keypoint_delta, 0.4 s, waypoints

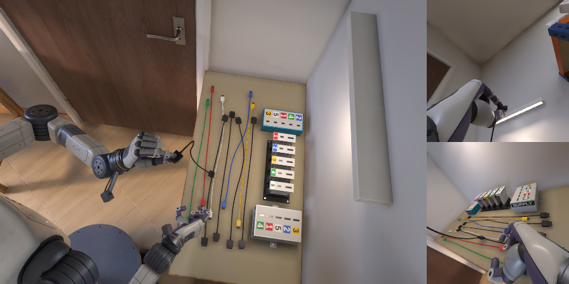R -30 1119 248, -9 50 86, 99 12 3, 22, tips 17 21 107, 17 73 107, 6 43 74, -10 40 66, -21 39 59. L -75 765 294, 99 -7 -8, 6 99 -14, 0, tips 15 -38 124, 17 -56 126, 7 -45 63, -10 -43 56, -22 -41 51. Base. Camera 2000, 4 91 40, 100 -4 0

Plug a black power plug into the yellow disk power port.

R500500500505501500496499500t500500500i500500500m500500500r500500500l500500500 L498473484500477502497479509t504478491i503524489m500500500r500500500l500500500
